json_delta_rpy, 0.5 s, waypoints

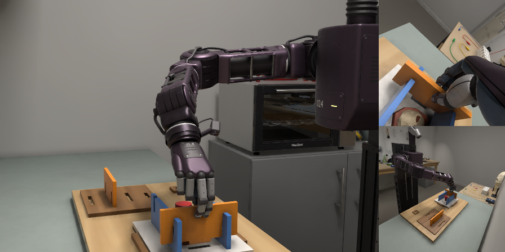R 458 181 104, 1 4 -100, -11 99 4, 4, tips 13 32 105, 20 49 105, 5 49 106, -8 35 50, -18 34 45. Base. Camera 637 905 356, -21 -97 -14, -98 22 0

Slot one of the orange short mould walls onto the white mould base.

{"arm": {"position": {"x": 0.2, "y": 0.5, "z": -15.6}, "grip": 0.00, "thumb": {"thumb_x": 1.2, "thumb_y": 8.2, "thumb_z": -2.6}, "index": {"index_x": -0.3, "index_y": -3.4, "index_z": -1.4}, "middle": {"middle_x": -0.3, "middle_y": -4.4, "middle_z": -1.8}, "ring": {"ring_x": -0.1, "ring_y": 0.1, "ring_z": -0.3}, "little": {"little_x": 0.3, "little_y": 0.0, "little_z": 0.0}}, "base": {"forward": 0.1, "left": -0.2, "turn_left": 0.0}}
